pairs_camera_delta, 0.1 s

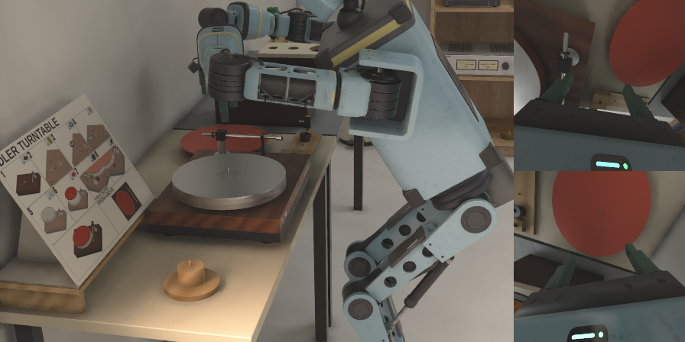R -113 -254 2372, 8 95 28, -95 17 -28, 90. L -76 -167 2134, 7 88 47, 20 -47 86, 90. Base. Camera 856, -5 -92 -39

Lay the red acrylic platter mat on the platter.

R: position x=-12 y=+5 z=+9 rotation rx=+0.4 ry=-3.8 rz=-1.2 | L: position x=+4 y=-3 z=+9 rotation rx=+0.3 ry=+7.7 rz=+4.9 | base forward=+0 left=+0 turn_left=+0.0
